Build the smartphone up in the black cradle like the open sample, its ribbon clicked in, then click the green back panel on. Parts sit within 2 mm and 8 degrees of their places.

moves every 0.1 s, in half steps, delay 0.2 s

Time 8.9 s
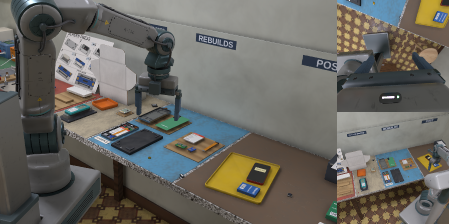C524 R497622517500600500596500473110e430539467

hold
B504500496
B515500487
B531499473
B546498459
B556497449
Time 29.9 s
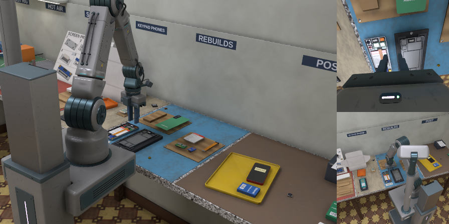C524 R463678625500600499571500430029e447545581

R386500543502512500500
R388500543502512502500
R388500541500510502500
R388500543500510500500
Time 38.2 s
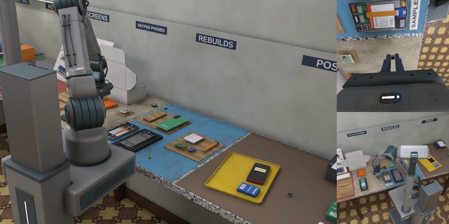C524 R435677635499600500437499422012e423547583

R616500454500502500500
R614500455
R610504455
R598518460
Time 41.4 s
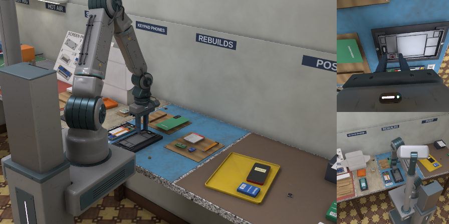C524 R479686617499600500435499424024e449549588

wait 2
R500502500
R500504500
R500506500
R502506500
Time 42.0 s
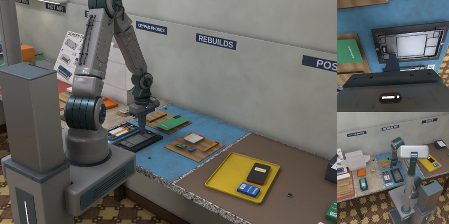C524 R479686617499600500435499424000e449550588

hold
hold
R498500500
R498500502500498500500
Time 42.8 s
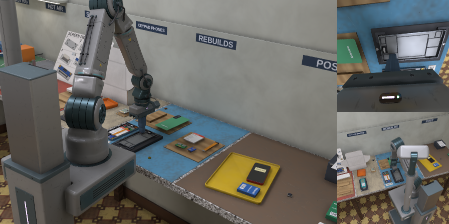C524 R479687617499600500435499424000e450550589

R500496500
R500492500
hold
hold
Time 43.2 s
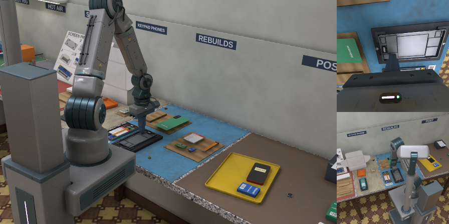C524 R479687618499600500435499424000e449550589

hold
R500498500500500500532
R500496500
R500496500
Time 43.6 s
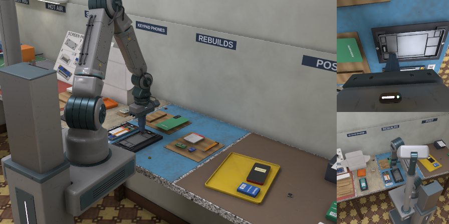C524 R479686618499600500435499424000e449550588

hold
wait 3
R504484499500500500540
R514468497500500500540
R538460495500500500540
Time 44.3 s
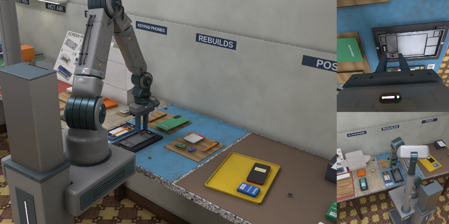C524 R479686618499600500435499424032e449549588

R564468492500500500527
R594482491498502500500
R612492488
R619498486500502500500
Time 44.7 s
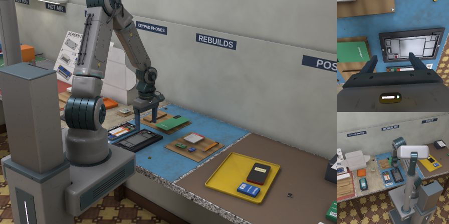C524 R485679617499600500435500424095e449547584

R621500486
R621500486500504498500
R620500488
R610500488
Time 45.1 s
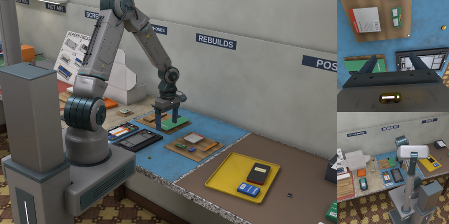C524 R511678614499600500434499425095e465552586

R596502489500502500500
R570516491
R546530496
R522532498
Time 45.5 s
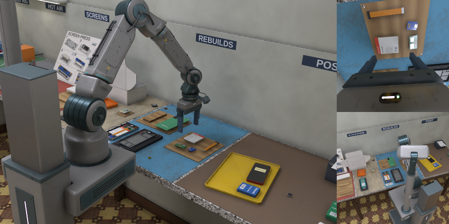C524 R532679612499600500433499426095e476558588

R508522501
hold
hold
R500500500
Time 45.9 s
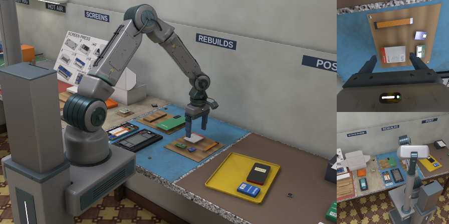C524 R537684611499600500433499426095e479562590

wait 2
R500508498
R499516496500502500500
R499524496
R500524498
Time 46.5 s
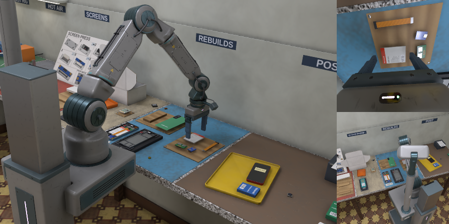C524 R536685611499600500433499426095e479562590

R500518498
R500510500
hold
R500502500
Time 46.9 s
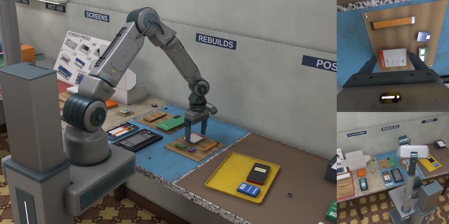C524 R536690611499600500432499427095e481564591

hold
hold
hold
R498500500500500500479
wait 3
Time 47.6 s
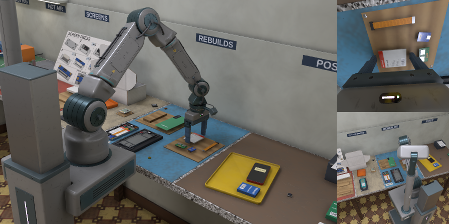C524 R536690611499600500432499427079e482564591

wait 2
R500482500
R496466499
R477454498
R456456494
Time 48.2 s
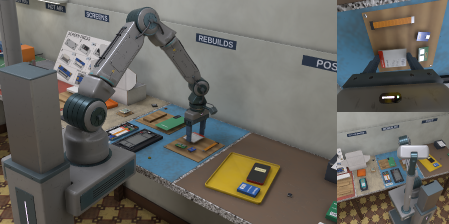C524 R536688611499600500432499427078e481564591

R427470489500498500500
R404486485
R389498484500498500500
R385500484500498500500
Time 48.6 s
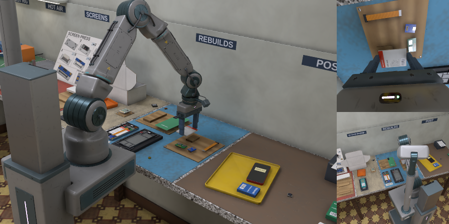C524 R523681609499600500433500426078e470554586

R383502483
R383500483500498502500
R383500483
R387500484500498502500
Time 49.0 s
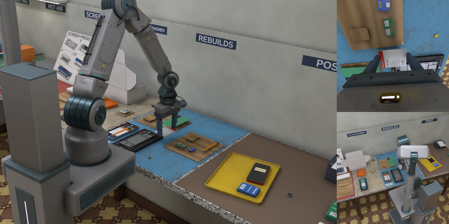C524 R500681605500600500433500425078e458547581

R400504486
R419510489500498500500
R448522491
R471532495
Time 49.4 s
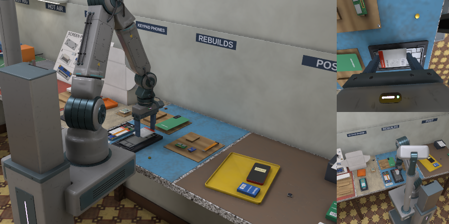C524 R481681603500600500434500425078e451544578

R490530500
R496522501
hold
hold
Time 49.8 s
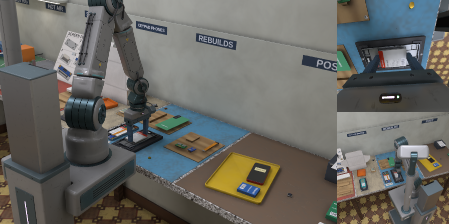C524 R476687602500600500435500424078e450545581

hold
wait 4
R500502500
hold
R500504500
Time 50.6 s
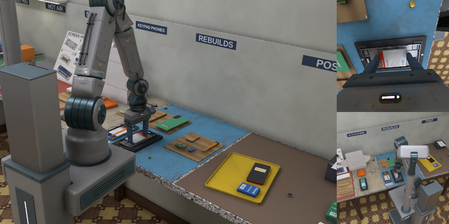C524 R475687602500600500435500424078e451546582

R502504500
hold
hold
hold
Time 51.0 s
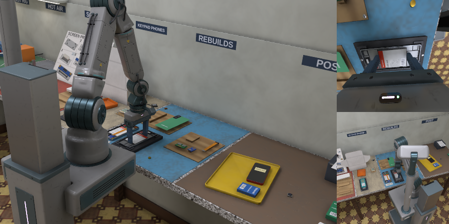C524 R476688602500600500435500424078e452547582

R500500500500500500510
R500500500500500500507
hold
hold
hold
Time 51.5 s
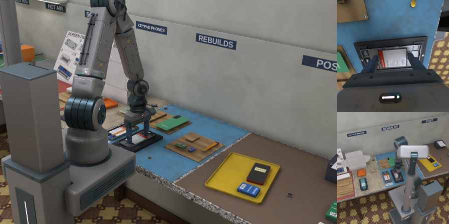C524 R476688602500600500435500424085e452547582

hold
R500482500
R506464499
R522452496500498500500
R545454492
R577470488500498500500
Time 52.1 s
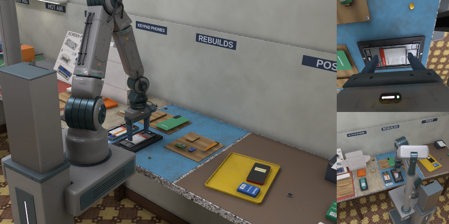C524 R476684602500600500435500424085e450545580

R601486484500496500500
R616498481498496500500
R619500482498496500500
R615500483500496500500
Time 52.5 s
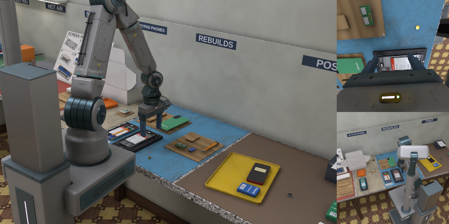C524 R495679599499600500437500423085e456544576

R605502483500496500500
R585512486500496500500
R559522491
R532528496
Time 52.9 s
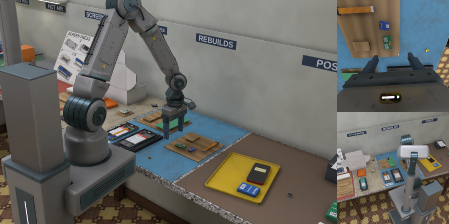C524 R515679596499600500438499421085e466547577

R514526497500500498500
R502518500
hold
hold
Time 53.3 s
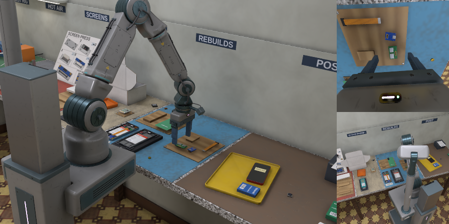C524 R521684595499600500439499421085e473552580

hold
hold
R500508498500500500460
R498516498500500500460
R498524498500500500476
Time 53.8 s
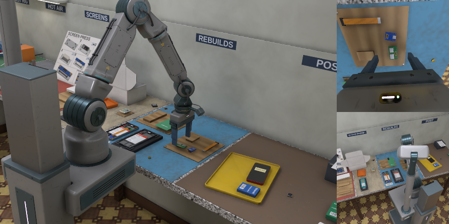C524 R521685595499600500439499421082e473552580

R500526500
R500520500
R500514500
hold
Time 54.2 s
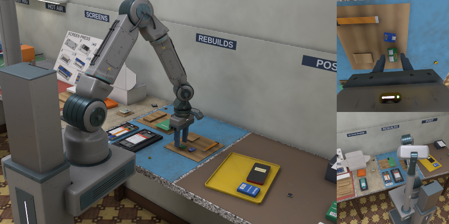C524 R520689595499600500439499421043e476554582

hold
hold
R500500500500500500479
hold
hold
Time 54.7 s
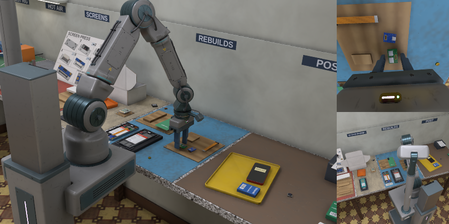C524 R520690595499600500439500421043e477555582

hold
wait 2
R500484500
R496466503
R479452510
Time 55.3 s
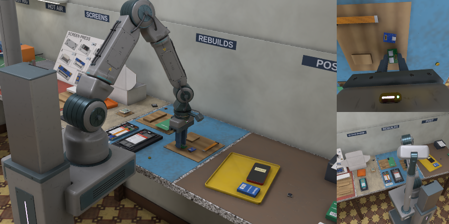C524 R520690595499600500439499421027e477555582

R459454520500502500500
R433468533500504500500
R414486542
R399498549500504500500
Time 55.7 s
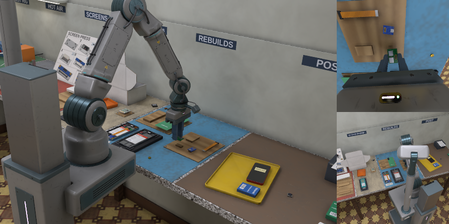C524 R513681598499600500438500421027e467549580

R398502551
R405504546500504500500
R420510539
R444522529500502502500
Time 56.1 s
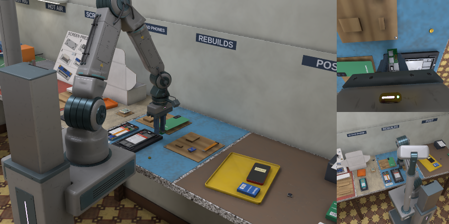C524 R495681607500600500437500423027e457547582

R467532518
R485532509
R494522503
hold
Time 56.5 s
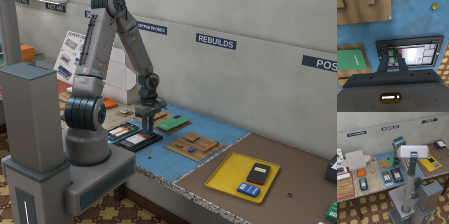C524 R485686612499600499436499423027e452549586

hold
hold
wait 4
R500500500500500500510
R500500500500500500507
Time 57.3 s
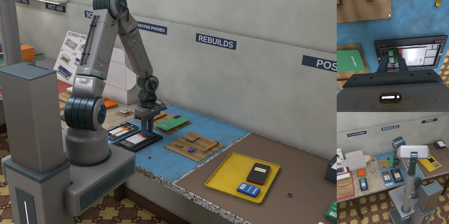C524 R485688612499600500436499424027e453550588

hold
hold
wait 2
R500484502
R501470508500498500500
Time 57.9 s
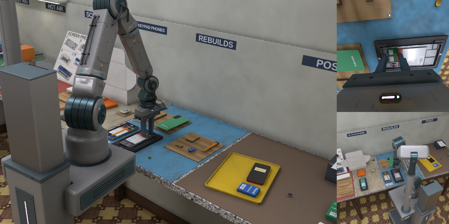C524 R485688612499600500436499424034e453550588

R507466529502492500500
R512474555500484500500
R519486584500474500500
R523494604500466500500
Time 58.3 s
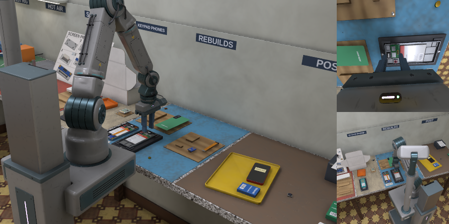C524 R486682618499600500440500420034e450549586

R527500615500464500500
R528500619500464498500
R526500619500464498500
R526498619500462500500
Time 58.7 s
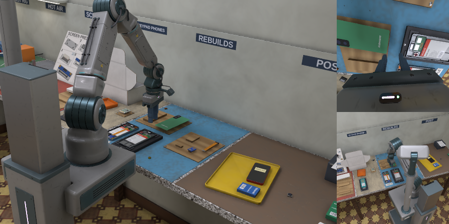C524 R490681637499600500457499410034e452554593

R526500619500462500500
R526500619502462500500
R524500620502464500500
R526498617502464500500
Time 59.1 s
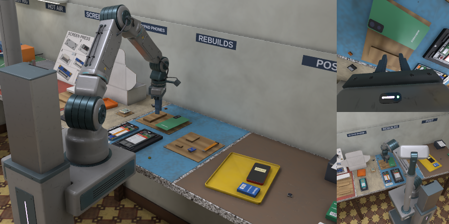C524 R496681664499600499486499401034e456568607

R523500616500464500500
R522502610500466500500
R517510594502472500500
R515518570502478500500
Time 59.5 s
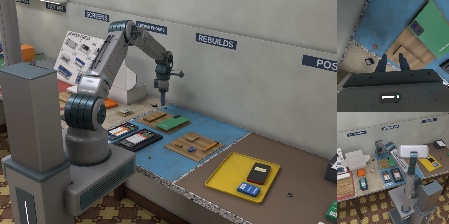C524 R501682686498600499510499400034e463585617

R508526543502486500500
R504530522
R501522506502498500500
hold
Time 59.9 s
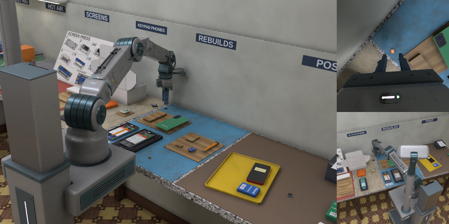C524 R504686696498600499521500402034e466599622

R502500500
hold
hold
R500500500
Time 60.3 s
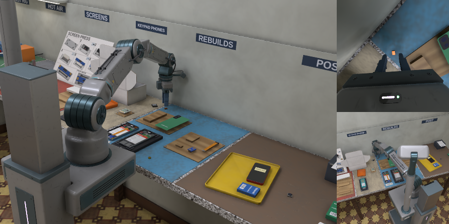C524 R504688696498600500521500402034e466600622

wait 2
R502508498500496500493
R504514497500494500500
R506522497500494500500
R504522497500496500500
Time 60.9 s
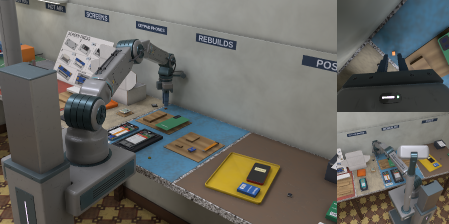C524 R504689696499600500523501403027e467600622

R502520498
R500512500
hold
hold
